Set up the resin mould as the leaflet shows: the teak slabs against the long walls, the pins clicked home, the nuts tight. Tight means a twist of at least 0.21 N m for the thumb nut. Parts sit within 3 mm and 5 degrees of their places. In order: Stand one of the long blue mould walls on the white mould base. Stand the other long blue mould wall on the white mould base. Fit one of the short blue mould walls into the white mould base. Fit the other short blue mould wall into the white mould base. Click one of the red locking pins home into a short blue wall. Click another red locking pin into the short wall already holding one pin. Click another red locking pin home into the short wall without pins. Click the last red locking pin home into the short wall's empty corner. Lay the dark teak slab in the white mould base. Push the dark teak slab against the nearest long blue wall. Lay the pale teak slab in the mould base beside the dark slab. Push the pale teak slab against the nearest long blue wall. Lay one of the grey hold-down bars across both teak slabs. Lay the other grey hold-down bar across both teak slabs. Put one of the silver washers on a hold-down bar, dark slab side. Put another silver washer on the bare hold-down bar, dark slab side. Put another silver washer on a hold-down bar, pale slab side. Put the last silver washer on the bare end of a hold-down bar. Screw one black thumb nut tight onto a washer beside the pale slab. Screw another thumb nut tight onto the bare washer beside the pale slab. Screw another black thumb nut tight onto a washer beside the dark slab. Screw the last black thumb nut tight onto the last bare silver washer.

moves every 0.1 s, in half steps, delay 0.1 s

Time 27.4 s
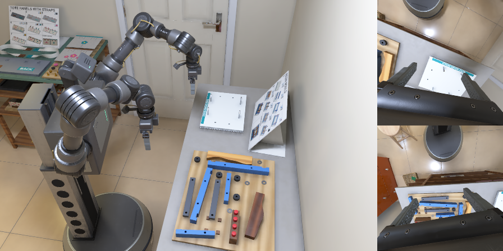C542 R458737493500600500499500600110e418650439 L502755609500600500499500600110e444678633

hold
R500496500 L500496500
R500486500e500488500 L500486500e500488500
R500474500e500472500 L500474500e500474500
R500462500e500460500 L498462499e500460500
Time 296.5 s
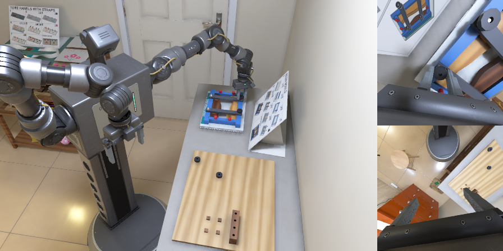C542 R448697438500600500569500572110e382610427 L575801645500600500403500476030e526692629

hold
L501498498500500500510
hold
hold
hold
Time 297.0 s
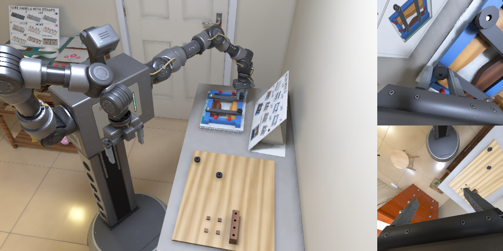C542 R448697437500600500569500572110e382610427 L576801644500600500403500477040e527692629

L498500499500494500500
L498500499500460500500
L500498500500424500500
L500498500500398500500
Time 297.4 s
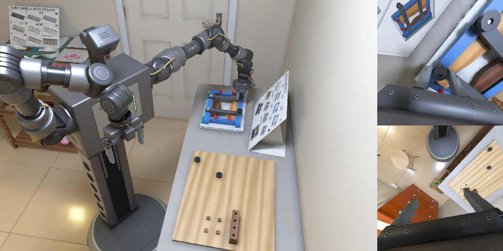C542 R448697437500600500569500572110e382610427 L575801644500600500409500459040e527693629

L500500500500386500500
L500500500500380500500
L500500500500378500500
L500500500500378500500
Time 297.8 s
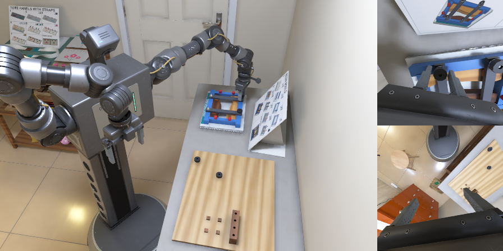C542 R448697437500600500569500572110e382610427 L576801644500600500468500405040e526693630

L500500500500378500500
L498498499500378500500e493510508
L497498500500380500500
L500500500500380500500
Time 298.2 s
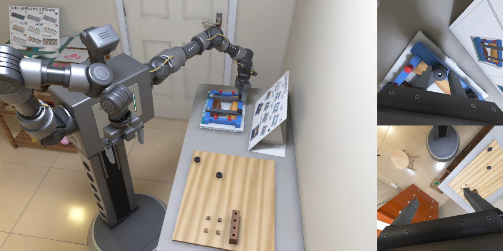C542 R448697437500600500569500572110e382610427 L576800644500600499554499416040e525695631

L499500502502380501500
L500500500500378500500
L500500500500378500500
L500498500500378500500
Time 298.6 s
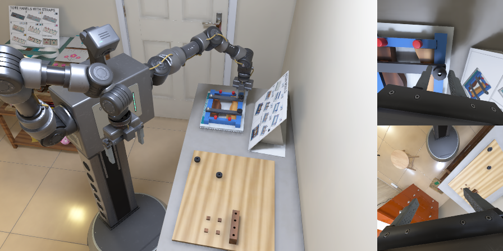C542 R448697437500600500569500572110e382610427 L575801644500600500599500487040e524695631

L498498499499380502500
L500500500500378500500
L500500500500380500500
L498500499500380500500e496512505
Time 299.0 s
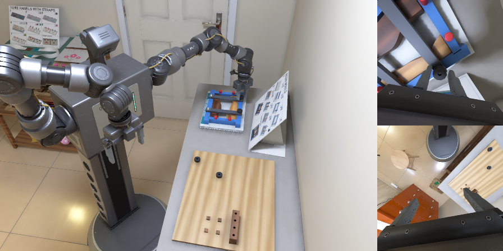C542 R448697437500600500569500572110e382610427 L576801644500600500573500568040e524696631

L498498499500378500500
L501500498500378500500
L499500502499380502500
L500500500498378499500
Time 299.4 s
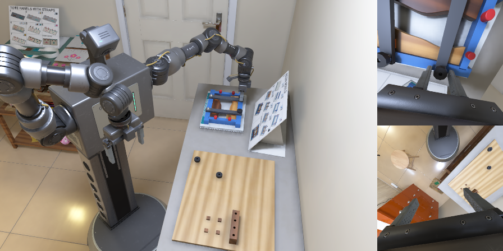C542 R448697438500600500569500572110e382610427 L576801644500600500495500600040e524698632

L500498500500384500500
L500498500500418500500
L498500499500458500478
hold
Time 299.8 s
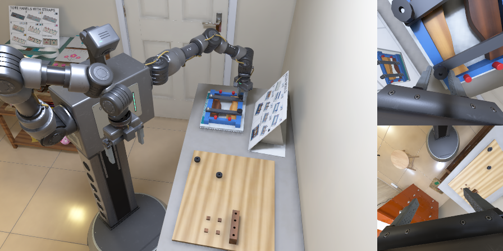C542 R448697437500600500569500572110e382610427 L576800644500600500432500573040e523699632

hold
L500498500500500500500
L500498500500506500500
L500498500500538500500
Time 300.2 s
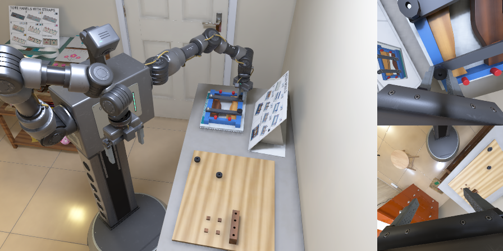C542 R448697438500600500569500572110e382610427 L575801644500600500429500571030e523699632

L500498500500576500500e500502500
L500498500500604500500
L500498500500616500500
L500498500500622500500
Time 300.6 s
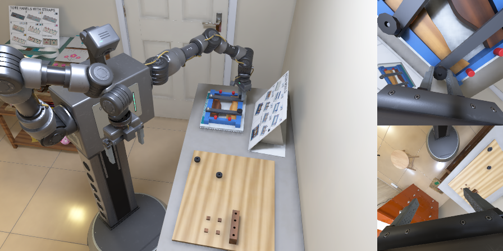C542 R448697438500600500569500572110e382610427 L575801644500600500479500598030e523698632

L500498500500622500500
L500498500500622500500
L500498500500620500500
L500498500500622500500
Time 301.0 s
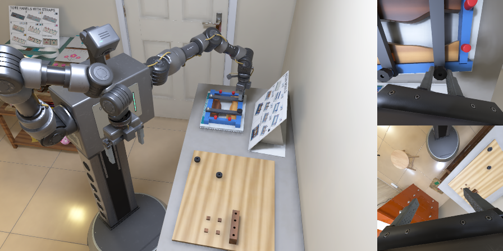C542 R448697437500600500569500572110e382610427 L575801644500600500562500578030e524696631

L500498500500622500500
L502498501500622500500
L502498501500620500500e503500500
L502498501500622500500
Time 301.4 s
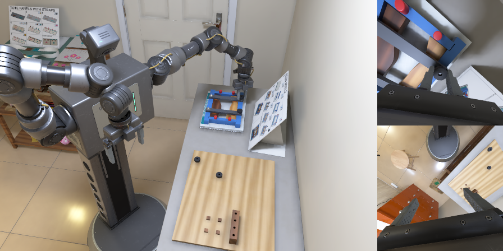C542 R448697437500600500569500572110e382610427 L575801644500600500600500502030e525695631

L502498501501620498500
L502498501501620498500
L502498501501622498500
L502498501500622500500
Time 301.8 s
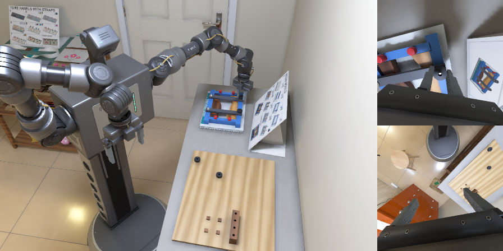C542 R448697437500600500569500572110e382610427 L575801644500600500565500424029e525694630

L502498501500622500500
Re500498500 L502498501500622500500e499498502
L502498501500622497500
L502498501498622499500
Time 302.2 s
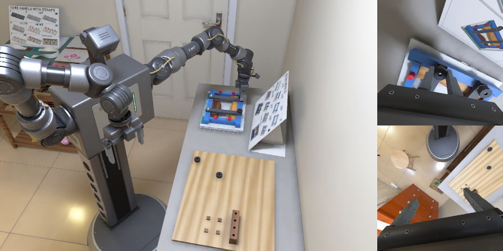C542 R448697437500600500569500572110e382610427 L575801644500600500483500401029e526694630

L502498501500620500500
L500498500500622500500
L500498500500616500500
L500498500500580500500
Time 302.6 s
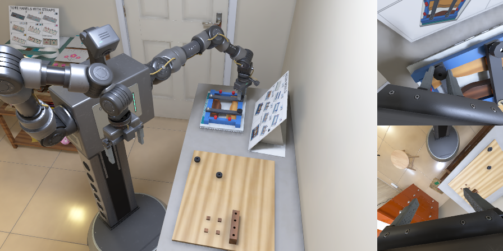C542 R448697437500600500569500572110e382610427 L575801644500600500414500450029e527692629

L502496501500542500500
L502496501500516500500
hold
hold
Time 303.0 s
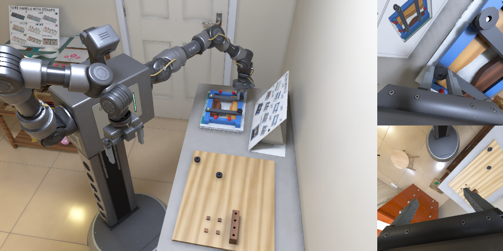C542 R448697438500600500569500572110e382610427 L575801644500600500403500477029e527692629

L502496501501498498511
hold
hold
L500498500500500500500
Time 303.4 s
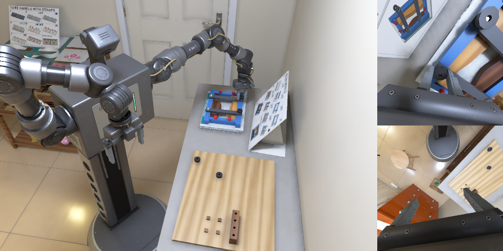C542 R448697437500600500569500572110e382610427 L576800644500600500403500477040e527692629

L498500499500494500500
L498500499500460500500
L500500500500424500500
L500500500500398500500
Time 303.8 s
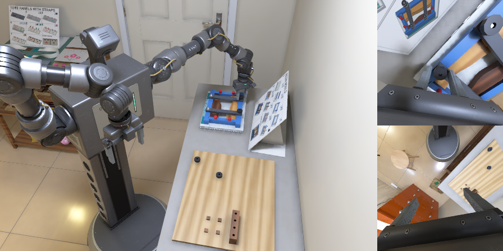C542 R448697437500600500569500572110e382610427 L576801644500600500413500451040e527692629

L500500500500384500500
Re500498500 L500500500500378500500e495510506
L500498500500378500500
L498498499500378500500
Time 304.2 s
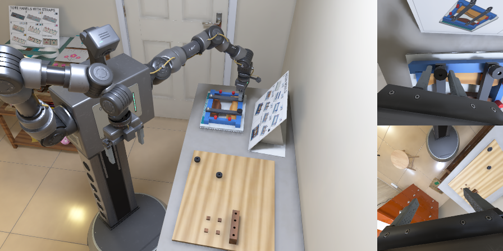C542 R448697437500600500569500572110e382610427 L576800644500600500490500400040e526694630

L497500500500378500500
L498500499500378500500
L500500500500380500500
L500500500500378500500
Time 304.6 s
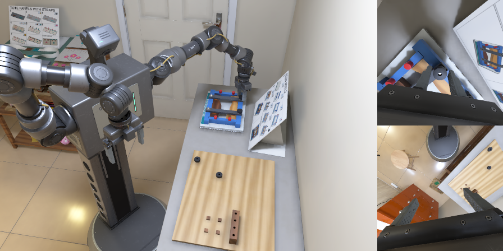C542 R448697437500600500569500572110e382610427 L575801644500600500562500422040e525694630

L500500500500378500500
L500498500500378500500e496512505
L500498500500380500500
L500500500500380500500
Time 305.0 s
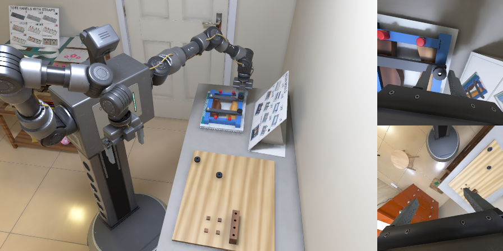C542 R448697437500600500569500572110e382610427 L576800644500600500600500498040e524696631

L497500500500380500500
L498500499500378500500
L500500500499378502500
L500498500500378500500
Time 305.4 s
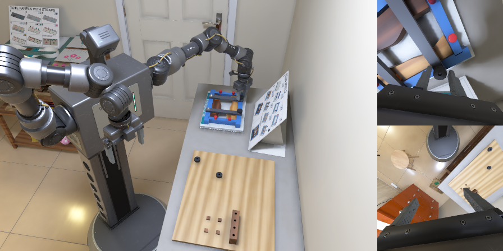C542 R448697437500600500569500572110e382610427 L575801644500600500565500576040e524697631

L500498500500378500500
L500500500500382500500
L500500500500396500478e497514503
L498500499500434500500
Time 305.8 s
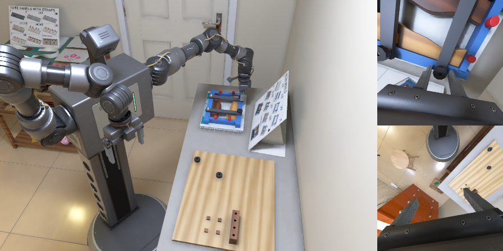C542 R448697437500600500569500572110e382610427 L576801644500600500488500599040e524698632

hold
hold
L498498499500504500500
L498498499500516500500
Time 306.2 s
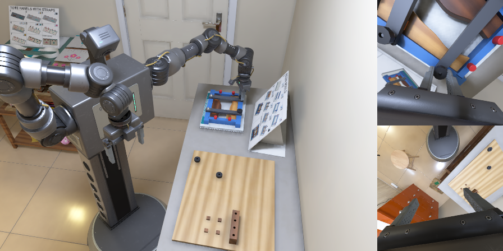C542 R448697438500600500569500572110e382610427 L576801644500600500477500597029e523699632

L498498499500536500500
L498498499500568500500
L498498499500596500500
L499498502500612500500
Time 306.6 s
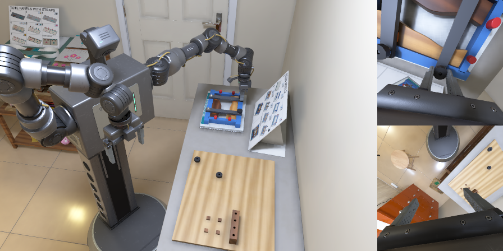C542 R448697438500600500569500572110e382610427 L576801644500600500522500598029e524698632

L499498502500620500500
L499498502500620500500
L499498502500622500500
L500498503500622500500
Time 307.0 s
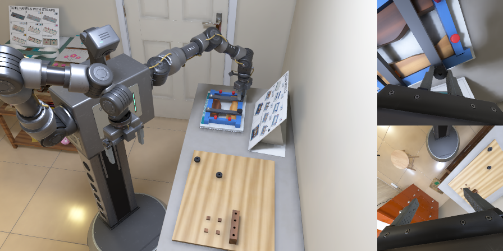C542 R448697437500600500569500572110e382610427 L575801644500600499588500547029e524696631

L500498503501622498500
L500498503501620498500
L500498503501622498500e500500500
L502498501501622498500
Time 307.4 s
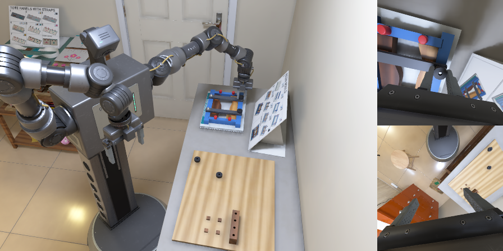C542 R448697437500600500569500572110e382610427 L575801644500600499592500461029e525695631

L503498503501622498500
L503498503501622498500
L503498503500622497500
L503498503500620497500
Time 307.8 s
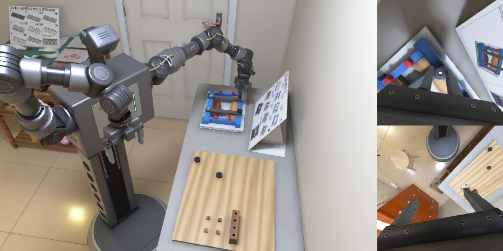C542 R448697437500600500569500572110e382610427 L575801644499600500529500404029e526694630

L504498501500620497500
L503498500500620500500
L503498500500622500500
L503498500498622499500e501498498
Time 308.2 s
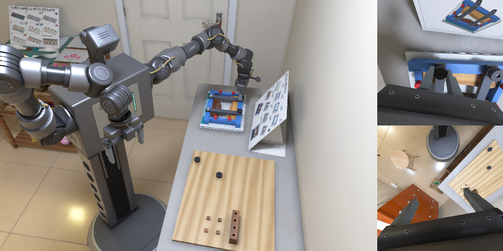C542 R448697438500600500569500572110e382610427 L575801644500600500436500423029e526693629

L503498500498618499500
L503498500498598499500
L501498498498574499500
L501498498500546500500
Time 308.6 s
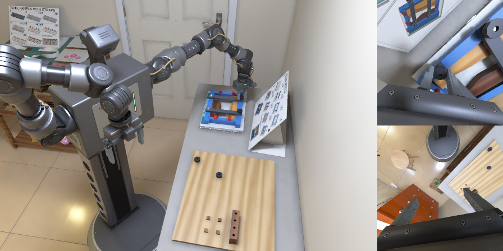C542 R448697437500600500569500572110e382610427 L575801644500600500404500471031e527692629

L501498498500520500500
hold
hold
L502498501500502500510
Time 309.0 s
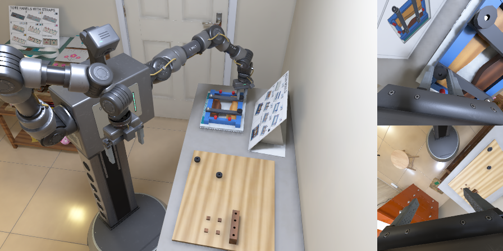C542 R448697437500600500569500572110e382610427 L575801644500600500402500479031e527692629

L502498501500502500509
hold
L498500499
L498498499
L497488497
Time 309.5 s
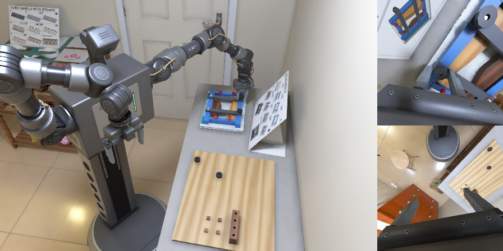C542 R448697437500600500569500572110e382610427 L576801644500600500402500480040e527692629

L495476490500494500500
L491466468500480500500
L482466442500462500511e476476519
L473478410500442500500
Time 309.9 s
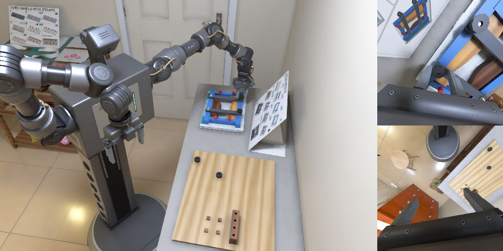C542 R448697438500600500569500572110e382610427 L574795640500600500405500470040e523687631

L464492383500426500500
L462500371500418500500
L461500368500414500500
L461500368499414502500
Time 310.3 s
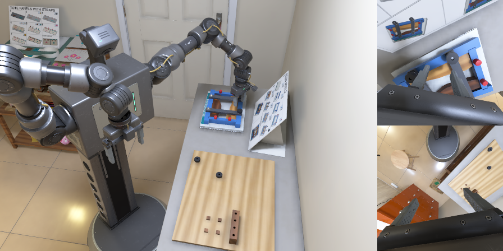C542 R448697437500600500569500572110e382610427 L567794616501600500433501425051e521687633

L460500367499412502500
L460500367499412502500
L459500368499412502500
L459500368499414502500
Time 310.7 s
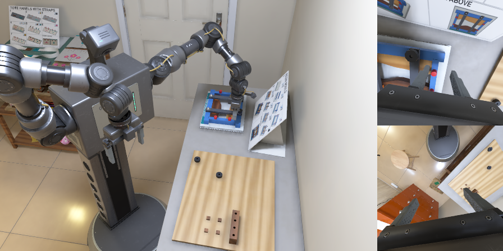C542 R448697438500600500569500572110e382609427 L559794588500600500490500401051e528693628

L460500367500414500500
L460500367500414500500
L460500367499412502500
L460502367499412502500e565548392
